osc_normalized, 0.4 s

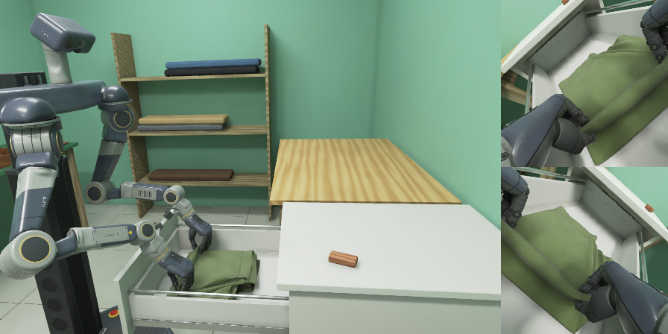R 396 -114 57, -8 4 -100, 98 16 -7, 4, tips 15 30 125, 21 49 125, 3 49 126, -13 47 122, -28 49 109. L 396 102 57, -7 -4 -100, -99 14 7, 4, tips 18 -31 125, 22 -52 126, 2 -48 126, -13 -47 122, -28 -49 109. Base. Camera 763 -996 747, -14 94 -30, 99 13 -4

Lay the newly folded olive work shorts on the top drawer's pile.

[-0.053, -0.005, -0.038, -0.004, 0.091, 0.002, 1.00, 0.000, 0.000, 0.000, 0.000, 0.000, 0.000, 0.000, 0.000, 0.000, 0.000, 0.000, 0.000, 0.000, 0.000, 0.000, -0.052, -0.002, -0.037, -0.008, 0.092, -0.010, 1.00, 0.000, 0.000, 0.000, 0.000, 0.000, 0.000, 0.000, 0.000, 0.000, 0.000, 0.000, 0.000, 0.000, 0.000, 0.000, 0.000, 0.000, 0.000]
